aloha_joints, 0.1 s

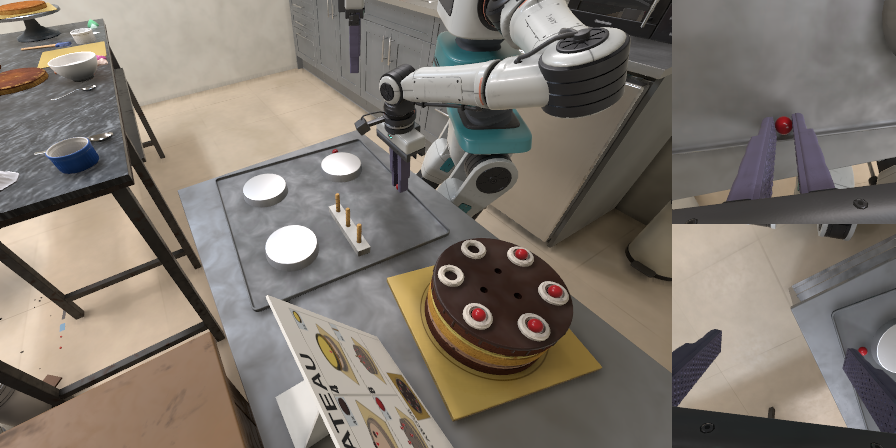R joints 95 16 -79 105 -82 100 -90, 373 -15 218, 0 0 -100, 0 100 0, 128. L joints 42 90 -66 136 -101 75 76, 245 334 33, -11 -6 -99, 49 -87 0, 18. Torso joints 355. Base. Camera 332 985 545, 9 -70 -71, -100 -8 -5
[0.732, 1.569, -1.151, 2.370, -1.754, 1.310, 1.327, 0.14, 1.659, 0.286, -1.384, 1.832, -1.432, 1.753, -1.575, 1.00, 0.355, 0.000, 0.000, 0.000]

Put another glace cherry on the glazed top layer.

[0.775, 1.601, -1.099, 2.399, -1.673, 1.365, 1.318, 0.13, 1.659, 0.286, -1.384, 1.832, -1.432, 1.753, -1.575, 1.00, 0.355, 0.000, 0.000, 0.000]
